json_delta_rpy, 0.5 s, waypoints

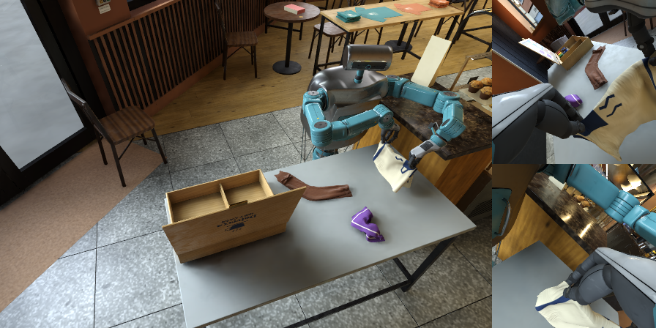R 394 29 208, 0 1 -100, 0 100 1, 0, tips 14 34 125, 20 49 125, 2 49 125. L 578 28 208, 0 0 -100, -4 100 0, 0, tips 14 -35 125, 20 -48 125, 6 -47 125. Base. Camera 1227 -977 1162, -67 22 -70, 33 95 -2

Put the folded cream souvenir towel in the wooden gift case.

{"right": {"position": {"x": 0.6, "y": -0.9, "z": 14.1}, "rotation": {"roll": -0.1, "pitch": 0.1, "yaw": 0.0}, "thumb": {"thumb_x": 4.1, "thumb_y": 25.6, "thumb_z": -10.1}, "index": {"index_x": -1.2, "index_y": -17.2, "index_z": -8.4}, "middle": {"middle_x": 2.5, "middle_y": -9.2, "middle_z": -4.9}}, "left": {"position": {"x": 0.5, "y": 0.9, "z": 14.0}, "rotation": {"roll": 0.1, "pitch": 0.0, "yaw": 0.0}, "thumb": {"thumb_x": 3.9, "thumb_y": -28.8, "thumb_z": -11.9}, "index": {"index_x": -0.8, "index_y": 15.5, "index_z": -7.4}, "middle": {"middle_x": -0.6, "middle_y": 8.1, "middle_z": -4.0}}}
